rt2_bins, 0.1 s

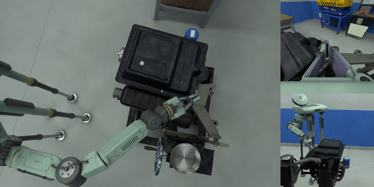R 511 830 1014, 12 94 -33, 99 -13 0, 4. Camera 476 552 1885, -14 9 -99, 56 83 0

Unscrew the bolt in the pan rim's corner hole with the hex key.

0 128 128 128 128 128 136 255
